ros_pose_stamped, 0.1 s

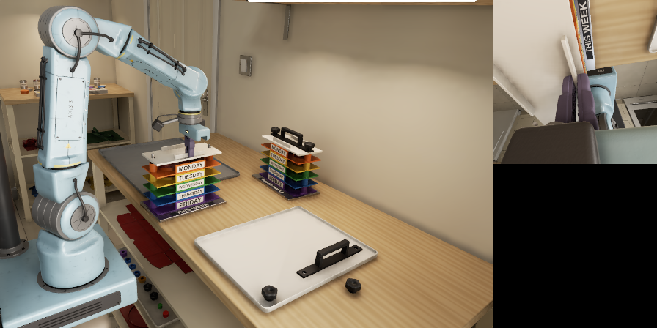R 406 35 184, -1 0 -100, 3 -100 0, 3. Base. Camera -85 -870 546, 57 74 -36, 80 -60 6
pose: {position: {x: 0.4065, y: 0.0347, z: 0.1843}, orientation: {x: 1.000, y: 0.014, z: -0.003, w: 0.002}}
gripper: {position: 0.0035}
base: {forward: 0.0000, left: 0.0000, turn_left: 0.000}

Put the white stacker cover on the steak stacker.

pose: {position: {x: 0.4064, y: 0.0348, z: 0.1763}, orientation: {x: 1.000, y: 0.014, z: 0.000, w: 0.004}}
gripper: {position: 0.0185}
